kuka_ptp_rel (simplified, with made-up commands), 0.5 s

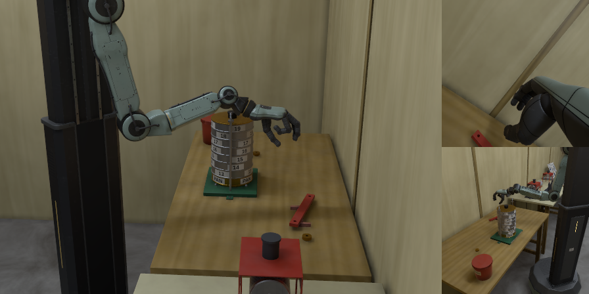R joints -70 5 101 -32 -51 35, 367 546 254, 33 30 -90, 66 60 44, 46, tips 19 23 149, 31 89 150, 8 89 150, -13 48 80. Torso joints 828. Base. Camera 1756 -973 985, -71 61 -35, 66 76 0

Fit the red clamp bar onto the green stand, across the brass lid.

PTP_REL {A1 8.32, A2 8.90, A3 -20.50, A4 5.31, A5 -0.32, A6 1.08}
GRIP(46.8)
